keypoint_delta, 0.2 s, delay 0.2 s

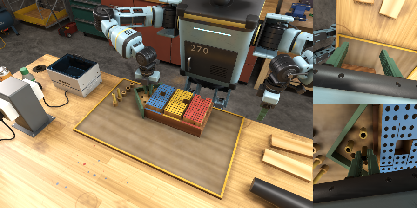R -51 702 791, 0 100 1, 95 0 -31, 13. L 411 614 568, -1 100 1, -46 0 -89, 70. Base. Camera 800, -1 71 71, 100 2 0

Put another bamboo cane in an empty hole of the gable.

R500505500486500504515500494 L500500500
